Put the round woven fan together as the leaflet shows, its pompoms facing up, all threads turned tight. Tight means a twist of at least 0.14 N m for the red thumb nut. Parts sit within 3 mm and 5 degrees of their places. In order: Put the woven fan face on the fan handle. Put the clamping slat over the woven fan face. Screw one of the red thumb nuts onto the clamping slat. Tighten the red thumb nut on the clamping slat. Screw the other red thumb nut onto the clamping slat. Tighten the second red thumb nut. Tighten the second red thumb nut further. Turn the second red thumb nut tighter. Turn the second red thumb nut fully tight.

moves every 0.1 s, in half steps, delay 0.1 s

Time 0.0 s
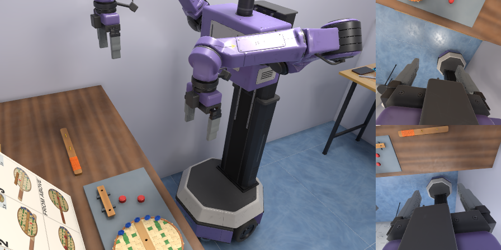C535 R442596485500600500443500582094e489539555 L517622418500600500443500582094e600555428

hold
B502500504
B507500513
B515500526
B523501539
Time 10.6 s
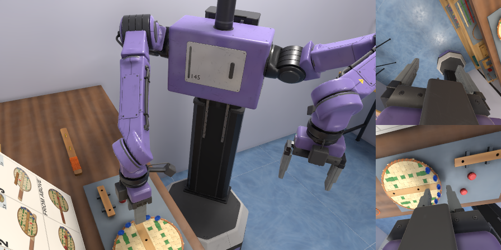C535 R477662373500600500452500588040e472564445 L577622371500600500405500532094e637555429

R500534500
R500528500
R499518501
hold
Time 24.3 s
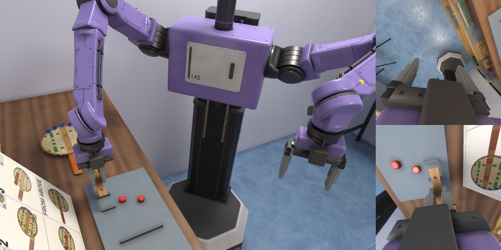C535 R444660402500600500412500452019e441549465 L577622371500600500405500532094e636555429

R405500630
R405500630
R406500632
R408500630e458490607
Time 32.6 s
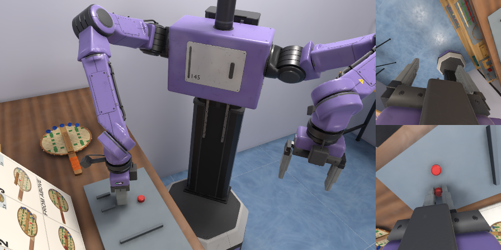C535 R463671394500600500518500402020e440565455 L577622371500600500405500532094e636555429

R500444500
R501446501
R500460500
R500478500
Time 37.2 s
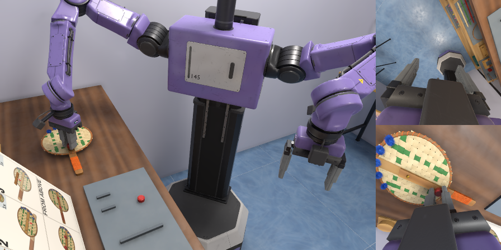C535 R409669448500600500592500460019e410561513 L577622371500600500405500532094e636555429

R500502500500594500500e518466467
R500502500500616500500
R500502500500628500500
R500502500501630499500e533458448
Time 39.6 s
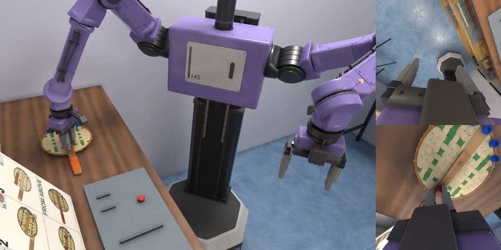C535 R409669448500600500540500592019e448542468 L577622371500600500405500532094e636555429

R501502501500612500500
R501502501500592500500
R501502501500556500500
R500502500500526500500
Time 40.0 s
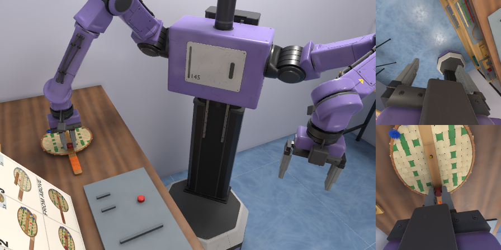C535 R409669448500600500593501536019e455545462 L577622371500600500405500532094e636555429

hold
hold
hold
R500502500500498500514
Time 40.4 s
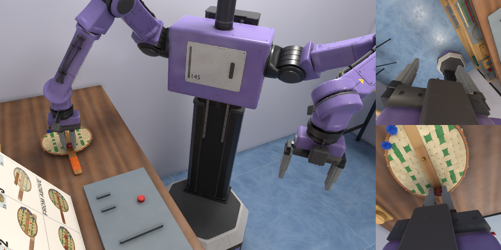C535 R409669448499600500596501529019e455545461 L577622371500600500405500532094e636555429

hold
hold
hold
R501498501500480500500
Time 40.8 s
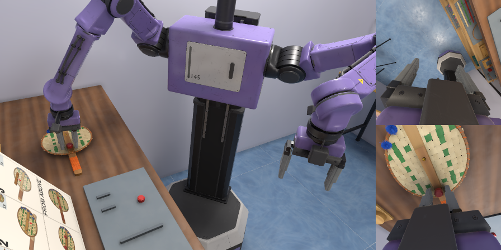C535 R409669448499600500595501530033e455545461 L577622371500600500405500532094e637555429

R501498501500452500500
R500500500500418500500
R500500500501390499500
R500500500501374499500
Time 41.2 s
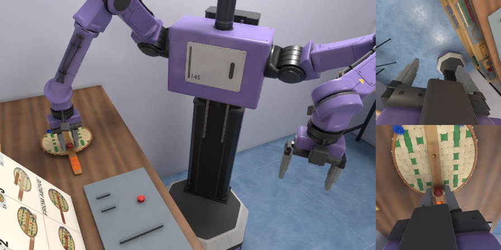C535 R409669448500600500579501561033e453544463 L577622371500600500405500532094e637555429

R500498500500368500500
R500500500500366500500
R500500500500366500500
R500500500500366500500
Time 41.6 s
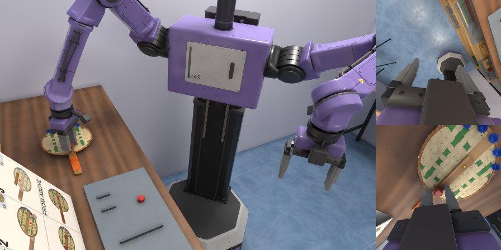C535 R409669448500600500495500600033e444542471 L577622371500600500405500532094e637555429

R500498500500366500500
R500500500500368500500
R500500500500368500500
R500500500500368500500
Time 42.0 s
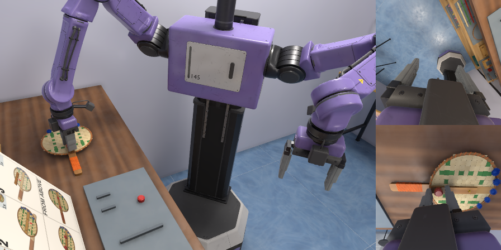C535 R409669448500600500427500569033e439541477 L577622371500600500405500532094e637555429

R500498500500366500500
R500500500500366500500
R500500500500366500500
R500500500500368500500
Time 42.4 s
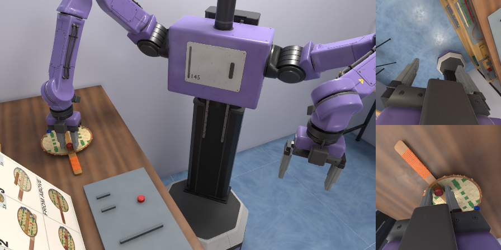C535 R409669448501600500401501489033e431542485 L577622371500600500405500532094e637555429

R500500500501368501500
R500500500500368500500
R500500500500366500500
R500498500500366500500e456534560
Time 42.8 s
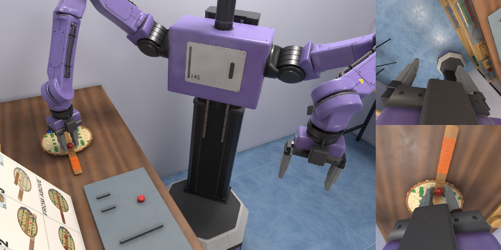C535 R409669448501600500444501417033e424545493 L577622371500600500405500532094e637555429

R499500501499368501500
R500500500499368501500
R500500500500368500500
R500500500500374500500e467548549
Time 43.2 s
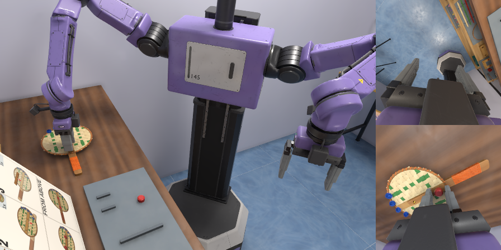C535 R409669448500600500527500404033e416552504 L577622371500600500405500532094e637555429

R500500500500386500500
R500500500500408500500
R500500500500434500500
R500500500500460500500
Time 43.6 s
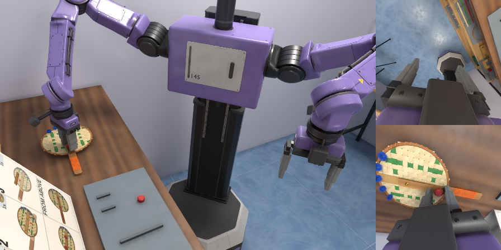C535 R409669448500600500582500443033e410560512 L577622371500600500405500532094e637555429

R501500499500478500500
R500500500500490500467
hold
hold
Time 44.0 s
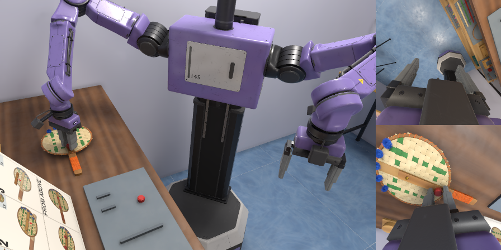C535 R409669448500600500590500456019e410562513 L577622371500600500405500532094e637555429

hold
R500500500500516500500e501498499
R500502500500546500500
R500502500500578500500
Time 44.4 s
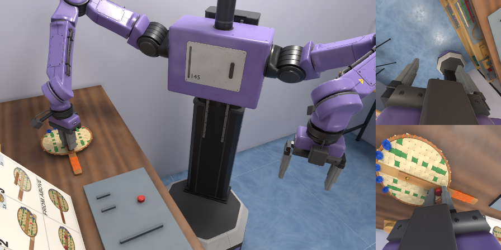C535 R409669448500600500584500446019e410561513 L577622371500600500405500532094e636555429

R501502501500606500500e521462467
R501502501500620500500
R500502500500626500500
R500502500500628500500
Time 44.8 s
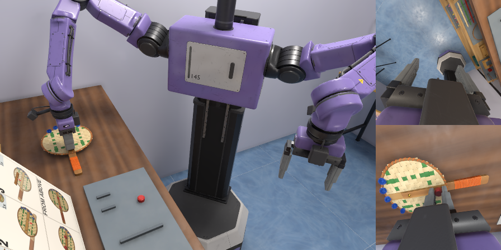C535 R409669448500600500527500404019e415553506 L577622371500600500405500532094e636555429

R500502500500628500500e534462447
R500502500500628500500
R500502500500628500500
R500502500501628499500
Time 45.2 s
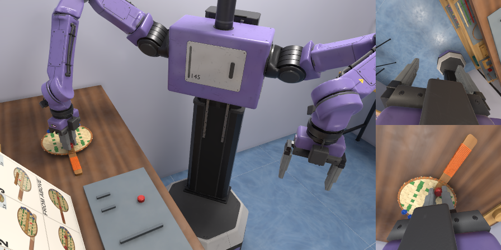C535 R409669448500600500447500415019e422546496 L577622371500600500405500532094e636555429

R500502500503628500500
R500502500503628500500
R500502500501626501500
R500502500500626500500
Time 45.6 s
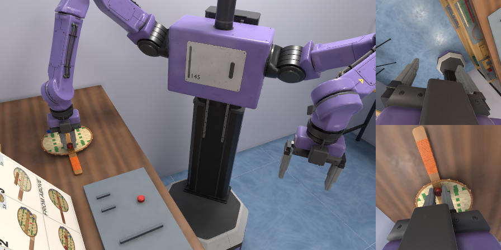C535 R409669448501600500404501472019e428543489 L577622371500600500405500532094e637555429

R499502499500628500500
R499502499500628500500
R499502499500628500500
R499502501500626500500
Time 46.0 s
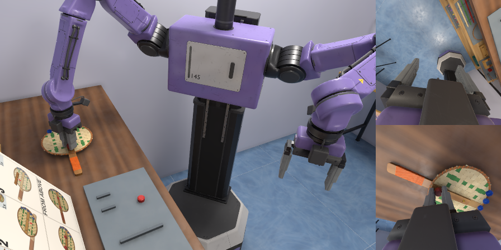C535 R409669448500600499414500552019e435541480 L577622371500600500405500532094e636555429

R499502501500626500500
R499502501501628499500
R500502500501628499500
R500502500500628500500
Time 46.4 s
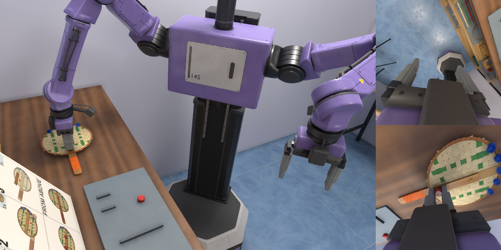C535 R409669448500600500491500600019e443541472 L577622371500600500405500532094e637555429

R500502500500626500500
R500502500500626500500
R500502500500626500500
R500502500500618500500
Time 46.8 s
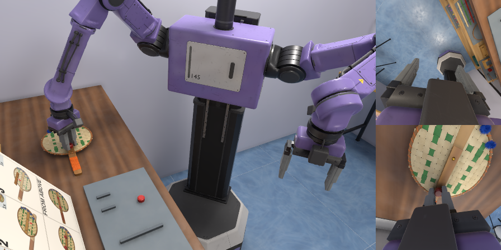C535 R409669448500600500559500581019e449543467 L577622371500600500405500532094e637555429

R500502500500604500500
R500502500500574500500
R500502500500540500500
hold
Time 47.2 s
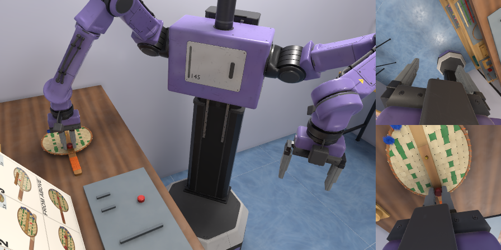C535 R409669448500600499595501531019e454545461 L577622371500600500405500532094e637555429

hold
hold
R500502500501498499514
hold
